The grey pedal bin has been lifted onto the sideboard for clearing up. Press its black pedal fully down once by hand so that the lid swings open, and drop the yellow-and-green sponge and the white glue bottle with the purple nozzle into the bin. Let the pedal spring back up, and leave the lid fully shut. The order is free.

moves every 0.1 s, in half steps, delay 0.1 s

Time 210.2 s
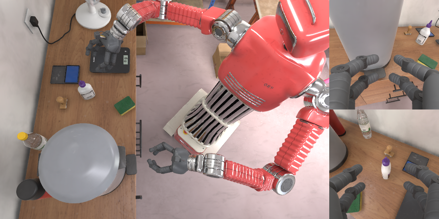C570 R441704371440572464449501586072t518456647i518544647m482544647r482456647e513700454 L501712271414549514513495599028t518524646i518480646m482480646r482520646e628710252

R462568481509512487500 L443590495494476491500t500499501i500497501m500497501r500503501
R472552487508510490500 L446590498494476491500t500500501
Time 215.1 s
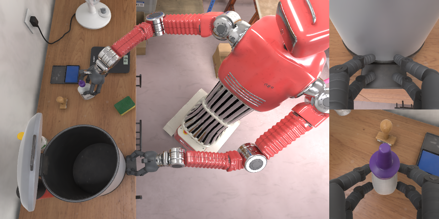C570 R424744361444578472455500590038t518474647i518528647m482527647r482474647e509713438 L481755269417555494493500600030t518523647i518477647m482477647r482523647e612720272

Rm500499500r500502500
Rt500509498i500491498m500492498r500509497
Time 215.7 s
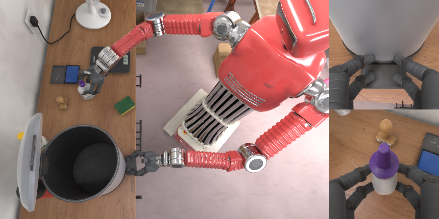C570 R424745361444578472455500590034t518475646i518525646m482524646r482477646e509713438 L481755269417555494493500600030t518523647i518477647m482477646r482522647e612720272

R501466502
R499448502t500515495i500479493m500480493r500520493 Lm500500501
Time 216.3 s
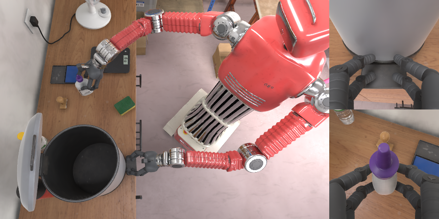C570 R424732362444578472455500590034t518476647i518525646m482524646r482478646e507708439 L481755269417555494493500600030t518523647i518477647m482477647r482523647e612720272

hold
R500496500
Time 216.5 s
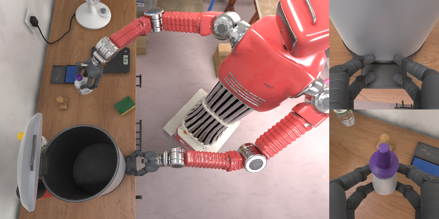C570 R424731362444578472455500590034t518476646i518525646m482524646r482478646e507707439 L481755269417555494493500600030t518523647i518477647m482477646r482523647e612720272

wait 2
R501480489499498502500 Lr500504501
R505450474497496503500e490498480
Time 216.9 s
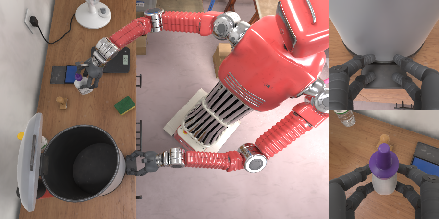C570 R424731362444578472455500590034t518476646i518525646m482524646r482478646e506707438 L481755269417555494493500600030t518523647i518477647m482477646r482523646e612720272

R510422460495492505500e483492469
R514408451496490507500e479486462
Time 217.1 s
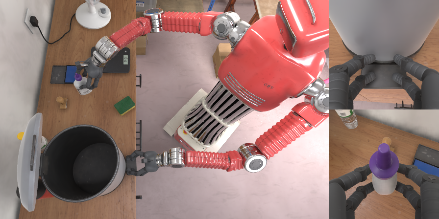C570 R424726359444577471454500589034t518476646i518525646m482524646r482478646e506707437 L481755269417555494493500600030t518523647i518477647m482477646r482523646e612720272

R515398446496490507500
R516396446496490507500
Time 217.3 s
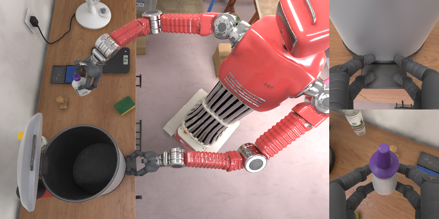C570 R426714353443575467450500587034t518476646i518525646m482524646r482478646e502704431 L481755269417555494493500600030t518523647i518477647m482477646r482523646e612720272

R516398446494490508500
R516400446493490506500
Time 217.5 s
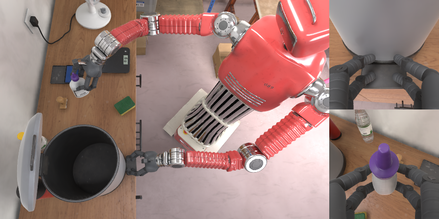C570 R427704347442573464447500585034t518476646i518525646m482524646r482478646e500701426 L481755269417555494493500600030t518523647i518477647m482477646r482523646e612720272

R518400443495490505500e478476435
R519400441496492507500
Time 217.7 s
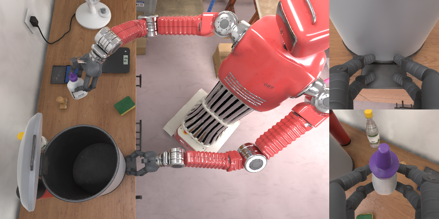C570 R429693341442571460444501583034t518476646i518525646m482524646r482478646e497698419 L481755269417555494493500600030t518523647i518477647m482477646r482523646e612720272

R519404441496492507500 Lm500499501
R519404441496492507500
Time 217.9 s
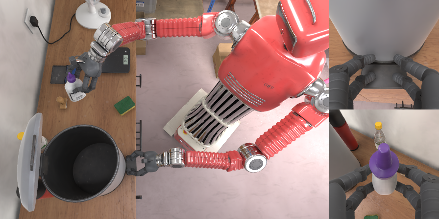C570 R431683334441569457442500581034t518476646i518525646m482524646r482478646e495695412 L481755269417555494493500600030t518523647i518477647m482477646r482523646e612720272

R523406438495492505500
R525410433497492505500
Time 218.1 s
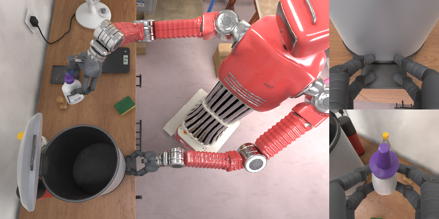C570 R432675329441567455440500580034t518476646i518525646m482524646r482478646e494692408 L481755269417555494493500600030t518523647i518477647m482477646r482523646e612720272

R526416429499492504500e497452420
R529418422499492502500
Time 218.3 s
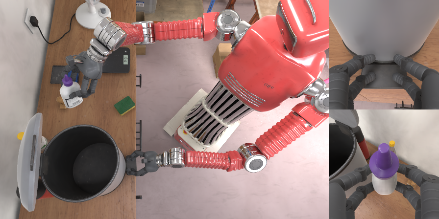C570 R435664320441566453437500578034t518476646i518525646m482524646r482478646e493684396 L481755269417555494493500600030t518523647i518477647m482477646r482523646e612720272

R531426415500494500500e505436426
R534438410501496498500e510432431
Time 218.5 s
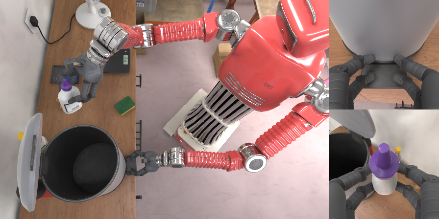C570 R438656311443565451435500576034t518476646i518525646m482524646r482478646e493677388 L481755269417555494493500600030t518523647i518477647m482477646r482523646e612720272

R534454404503496497500
R536468395505498495500 Lr500503502
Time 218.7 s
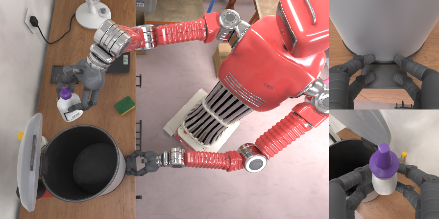C570 R442650302444567451434500575034t518476646i518525646m482524646r482478646e495670379 L481755269417555494493500600030t518523647i518477647m482477647r482523646e612720272

R535482393506498492500e533434416 Lm500498501
R533488392510500489500e545426413
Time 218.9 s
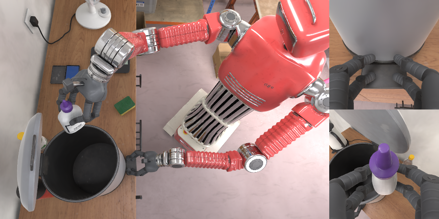C570 R445648290446569452433500575034t518476646i518525646m482524646r482478646e498663370 L481755269417555494493500600030t518523647i518477647m482477647r482523647e613720272

R526508406511502487500
R522534420511502487500
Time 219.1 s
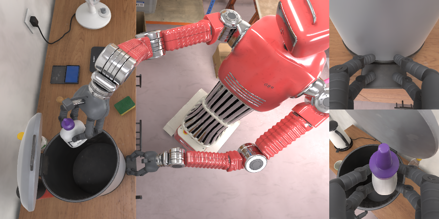C570 R449647279449574455433500575034t518476646i518525646m482524646r482478646e504655361 L481755269417555494493500600030t518523647i518477647m482477647r482523647e612720272

R510566445 L502514499r500504501
R499586473501500498500
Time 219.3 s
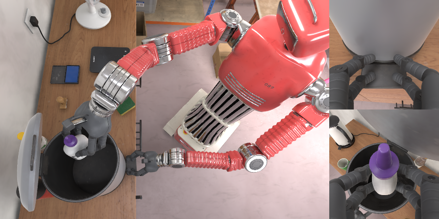C570 R451652271453578458434500575034t518476646i518525646m482524646r482478646e508655355 L481755269417555494493500600030t518523647i518477647m482477647r482523647e612720272

R492598492
R491596496t500515495i500478492r500520493
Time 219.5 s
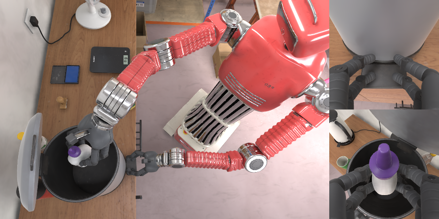C570 R450662269453578459434500575034t518476646i518525646m482524646r482478646e505663357 L481755269417555494493500600030t518523647i518477647m482477647r482523647e612720272

R495580495500500500500t500507498i500489497m500489497r500510497
R497562497t500499500i500499500m500500501r500501500e495548505 Lr500504501
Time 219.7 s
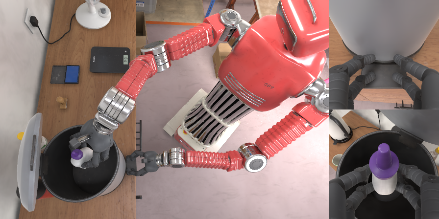C570 R450670269453578458434500575034t518476646i518525646m482524646r482478646e504666358 L481755269417555494493500600030t518523647i518477647m482477647r482523647e612720272

R498534499i500501500m500501500r500499500
R500514500
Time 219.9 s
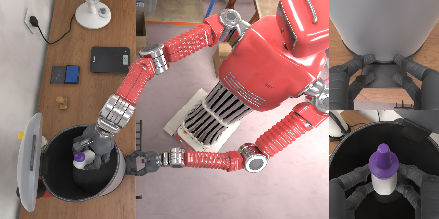C570 R449679268453578459434500575037t518474647i518527647m482525647r482476647e504673359 L481755269417555494493500600030t518523647i518477647m482477647r482523647e612720272

Rt500500499i500500499m500500499r500500499
Rt500499500i500501500m500501500r500499500
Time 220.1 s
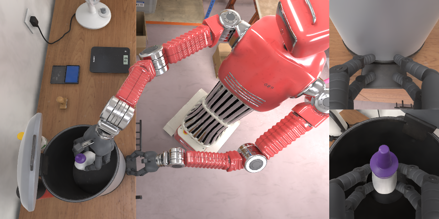C570 R449679268453578458434500575037t518474647i518527647m482525647r482476646e504673359 L481755269417555494493500600030t518523647i518477647m482477647r482523647e612720272

Rt500495500i500505500m500506500r500493500
Rt500492500i500508500m500509500r500490500
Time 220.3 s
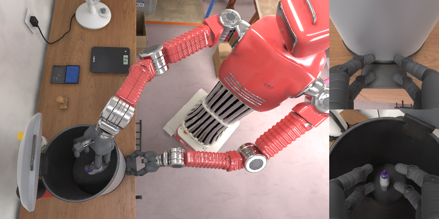C570 R449679268453578458434500575037t518474646i518527646m482526646r482476646e504673359 L481755269417555494493500600030t518523647i518477647m482477647r482523647e612720272

Rt500492500i500508500m500509500r500490500
R500500500i500505500
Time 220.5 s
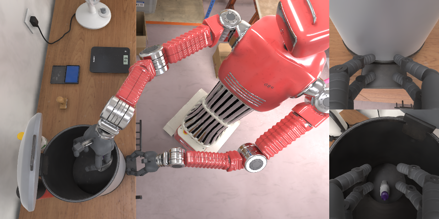C570 R449679268453578459434500575049t518468646i518533646m482532647r482469646e504673359 L481755269417555494493500600030t518523647i518477647m482477647r482523647e612720272

Lm500497501
hold
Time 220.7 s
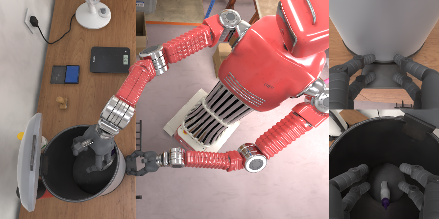C570 R449679268453578459434500575055t518465646i518535646m482535647r482465646e504673359 L481755269417555494493500600030t518523647i518477647m482477647r482523647e612720272

hold
R503468505t500498500i500502500m500502500r500498500
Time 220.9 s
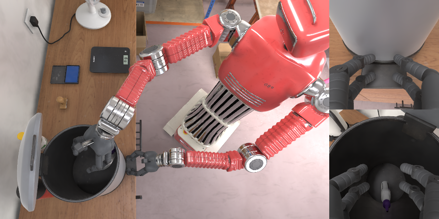C570 R449680268453578459434500575055t518465646i518536646m482536647r482464646e504673359 L481755269417555494493500600030t518523647i518477647m482477647r482523647e612720272

R512436515t500494500i500506500m500506500r500494500
R523424539496496501500t500491500i500509500m500509500r500491500
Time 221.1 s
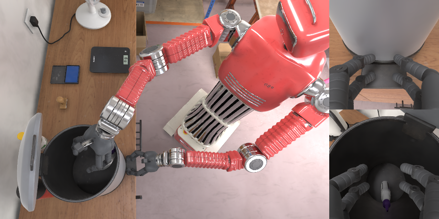C570 R450676269453578459434500575057t518463646i518537646m482537647r482463646e504670359 L481755269417555494493500600030t518523647i518477647m482477647r482523647e612720272

R530438564494492500500t500489500i500511500m500511500r500489500
R532468587492492500500t500489500i500511500m500511500r500489500
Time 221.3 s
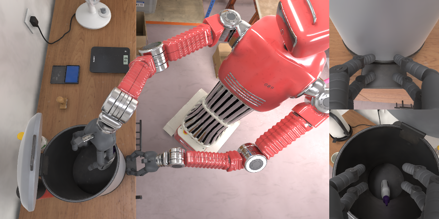C570 R452669272453577457433501574066t518459646i518541647m482541647r482459646e502669361 L481755269417555494493500600030t518523647i518477647m482477647r482523647e612720272

R537492600492492500500t500492500i500509500m500509500r500491500e462554591
R538518604493492498500e468564598
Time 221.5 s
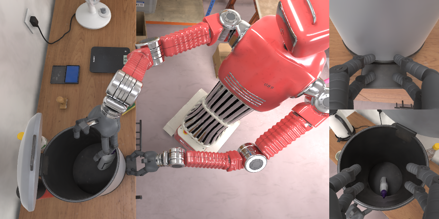C570 R457665283454575453431503572083t518450646i518549647m482549647r482451647e497675374 L481755269417555494493500600030t518523647i518477647m482477647r482523647e612720272

R534534603495494495500t500498500e477564597
R530552596e485560597
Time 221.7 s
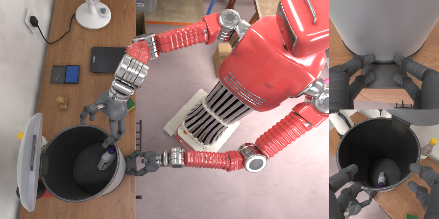C570 R461667293456574449429505570089t518448646i518552647m482552647r482448646e494682384 L481755269417555494493500600030t518523647i518477647m482477647r482523647e612720272

R526564590501498496500e493560597
R525572584501500496500e501556595
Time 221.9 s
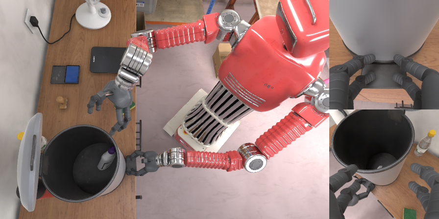C570 R464673303457574448428506569090t518447647i518553647m482553647r482447646e493688395 L481755269417555494493500600030t518523647i518477647m482477647r482523647e612720272

R521578579503502495500
R518580574505504495500
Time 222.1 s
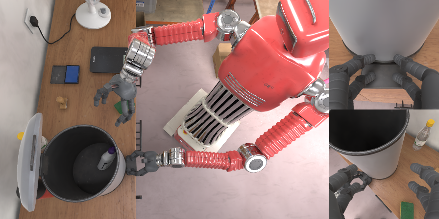C570 R466679310458574448428507569090t518447647i518553647m482553647r482447646e494691400 L481755269417555494493500600030t518523647i518477647m482477647r482523647e612720272

R520586573507504494500
R517586570507506494500
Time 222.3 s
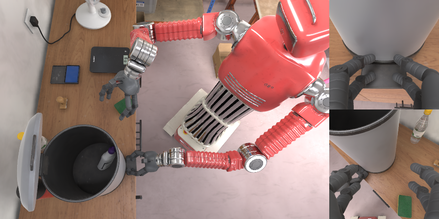C570 R469690320458576450430507571090t518447647i518553647m482553647r482447646e496697415 L481755269417555494493500600030t518523647i518477647m482477647r482523647e612720272

R516588568509506495500
R515586564509506495500e526516582
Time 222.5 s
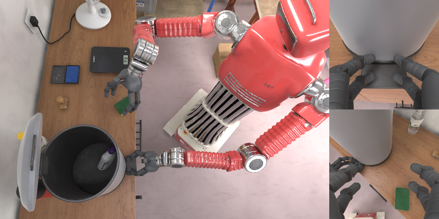C570 R471699327458578453431507572090t518447647i518553647m482553647r482447646e498699425 L481755269417555494493500600030t518523647i518477647m482477647r482523647e612720272

R515588562509506495500
R514590558509508495500
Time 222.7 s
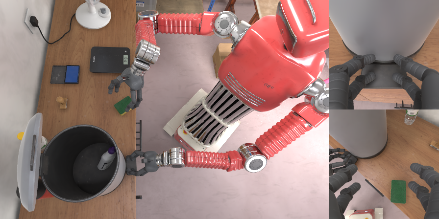C570 R473709334458580457433505574090t518447647i518553647m482553647r482447646e502700434 L481755269417555494493500600030t518523647i518477647m482477647r482523647e612720272

R514592558511508495500 Lr500504501
R512592553511508495500
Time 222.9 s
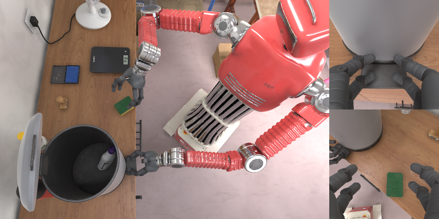C570 R474716339458581459435504576090t518447647i518553647m482553647r482447646e503700438 L481755269417555494493500600030t518523647i518477647m482477647r482523647e612720272

R508588545509508495500
R505574534507508496500
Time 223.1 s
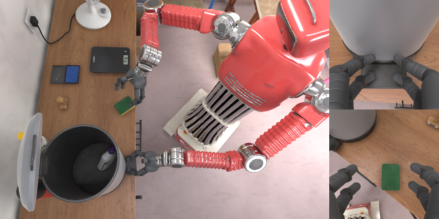C570 R476728346459584465438502578090t518447647i518553647m482553647r482447646e507698447 L481755269417555494493500600030t518523647i518477647m482477647r482523647e612720272

R502554524508506498500
R501528512
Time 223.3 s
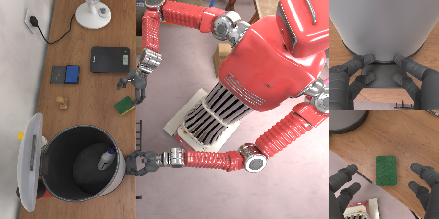C570 R476736349459585468440501580090t518447647i518553647m482553647r482447646e508698449 L481755269417555494493500600030t518523647i518477647m482477647r482523647e612720272

hold
hold
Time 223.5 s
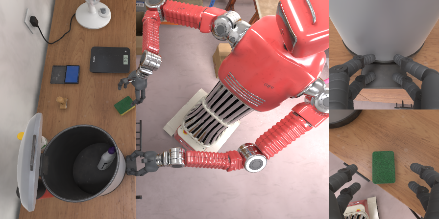C570 R476738350459586470440500580090t518447647i518553647m482553647r482447646e508698449 L481755269417555494493500600030t518523647i518477647m482477647r482523647e612720272

hold
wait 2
R499498498
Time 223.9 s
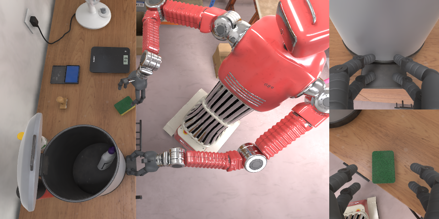C570 R477738350459586470440500580090t518447647i518553647m482553647r482447646e508698449 L481755269417555494493500600030t518523647i518477647m482477647r482523647e612720272

hold
hold
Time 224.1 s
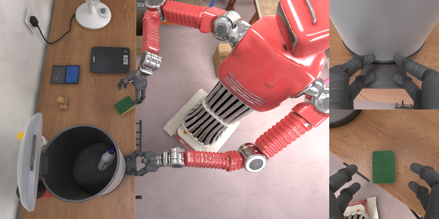C570 R477738350459586470440500580090t518447647i518553647m482553647r482447646e508699449 L481755269417555494493500600030t518523647i518477647m482477647r482523647e612720272

hold
R492518494
R484540488
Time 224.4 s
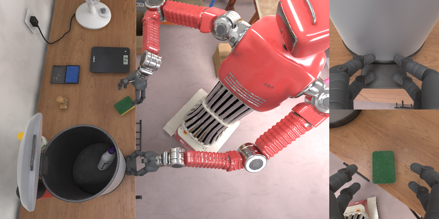C570 R476738350459586470440500580090t518447647i518553647m482553647r482447646e508699448 L481755269417555494493500600030t518523647i518477647m482477647r482523647e612720272

R481558482
R483560482t500504500i500498500m500499500r500502500
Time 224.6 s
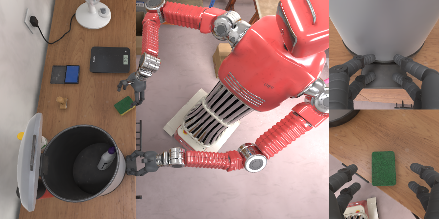C570 R474744348459586470440500580090t518447647i518553647m482553647r482447646e509703446 L481755269417555494493500600030t518523647i518477647m482477647r482523647e612720272

R488558487t500507500i500495500m500495500r500505500
R494550491r500505500
